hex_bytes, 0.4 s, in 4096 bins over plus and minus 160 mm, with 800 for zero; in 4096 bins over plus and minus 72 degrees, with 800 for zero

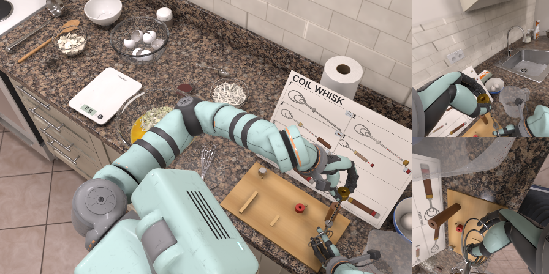R 268 1106 464, -31 9 95, 3 100 -8, 42, tips 14 13 105, 19 72 106, 4 64 107. L 271 838 451, 29 89 -35, -80 2 -61, 20, tips 13 -23 104, 17 -55 105, 4 -56 105. Base. Camera 1197, -2 81 58, 100 2 0

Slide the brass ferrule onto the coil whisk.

7FD7FF803800800800AB78008008008008008008008008007EA7F6853800800800F24800800800800800800800800800800800800
